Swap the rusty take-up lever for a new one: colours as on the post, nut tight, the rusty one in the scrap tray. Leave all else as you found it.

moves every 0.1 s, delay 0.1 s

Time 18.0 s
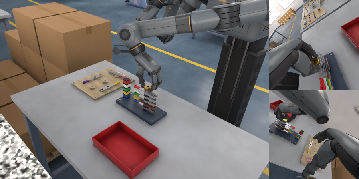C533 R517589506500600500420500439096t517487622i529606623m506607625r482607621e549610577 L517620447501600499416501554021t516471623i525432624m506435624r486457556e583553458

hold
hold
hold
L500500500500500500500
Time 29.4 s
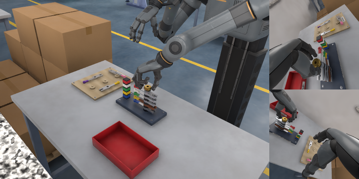C533 R516589506500600500420500439096t517487622i529606623m506607625r482607621e549611576 L517620446500600499591500459034t517478623i526427625m506428624r487460567e614523422

L501501498500519499500e506539488
L500500501500527499500e505548492
L500501500499536499500e494551501
L500501499499539500500
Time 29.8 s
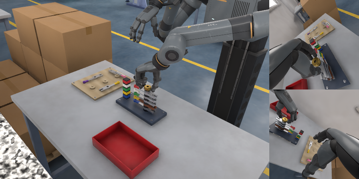C533 R517589506499600500420500439096t517487622i529606623m506607625r482607621e549610577 L517620446501600499571499430034t517478623i526427625m506428624r487460567e617541416

L499500499500535500500
L500500501500527499500
L500499502500515500500
hold
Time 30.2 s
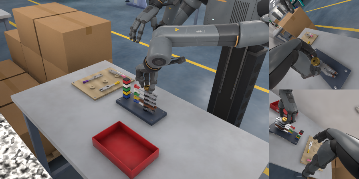C533 R516589506500600500420500439096t517487622i529606623m506607625r482607621e549610577 L517620446500600500533500406034t517478623i526427625m506428624r487460567e609553422

hold
L501500499
hold
Li500501500m500501500
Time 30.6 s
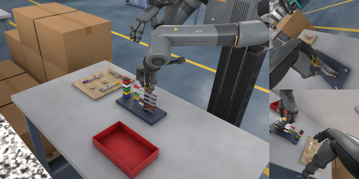C533 R517589506499600500420500439096t517487622i529606623m506607625r482607621e549610577 L517620446500600500531500405034t517478623i526427625m506428624r487460567e608553423

Lt500496500i500505500m500505500
L500500500500499499500
L500500500500498499500i500505500m500505500
L500500499500498500500t500497500i500499500m500505500
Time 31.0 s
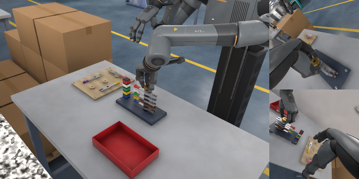C533 R517589506500600500420500439096t517487622i529606623m506607625r482607621e549610577 L517620446501600500532500405027t517475623i526430625m506432624r487460567e608553423

L500500499t500497500i500499500m500505500
L500500499499498500500m500499500
L500500499500490500500t500497501
L501500499500480500500t500497499i500503499m500504498
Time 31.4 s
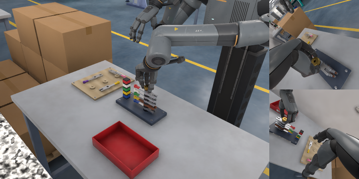C533 R516589506500600500420500439096t517487622i529606623m506607625r482607621e549610577 L517620446501600499539499408025t517473624i526429625m506433625r487460567e610552421

L501500500500471501500t500492498i499507499m500507498r500500497e523486484
L501499500500465501500
L500499500500463501500t501491498r500500497e517467491
Re502499500 L500499500500466501500t501489497i499507498m500506498r500500497
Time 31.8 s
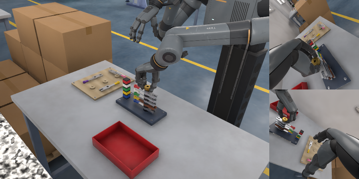C533 R517589506500600500420500439096t517487622i529606623m506607625r482607621e549611576 L517620446501600499573499432022t517472623i526431625m506435624r487460564e617547417

L500498500501471501500t502487496m500507498r500500497
L500499500501473501500t502485496i499508498r500500497
L500499501501473500500t502486496r500500497
L501499501501470500500t501490498i500505499m500504499
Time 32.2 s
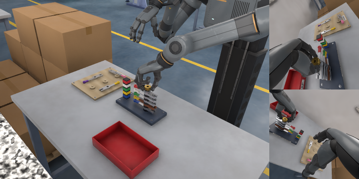C533 R517589506500600500420500439096t517487622i529606623m506607625r482607621e549611576 L518620446501600499595499470021t517472623i525432625m506436625r487460560e619534416

L500499501500464500500t501489497i500506499m500505498r500499498
L500499501500459501500t502486496i499507498m500507497r500499498e498518499
L499500501500453501500t502485496i499508498
L499500501500447501500r500499499e477513512
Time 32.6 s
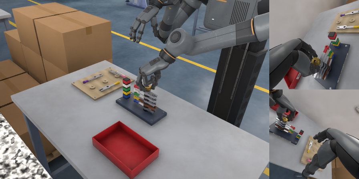C533 R517589506500600500420500439096t517487622i529606623m506607625r482607621e549611576 L518620446501600500597499524021t517472623i525432625m506436624r487459558e620539415

Re500499501 L498499501500444501500
L498499501500443500500
L498499501500443500500
L498499500499443500500
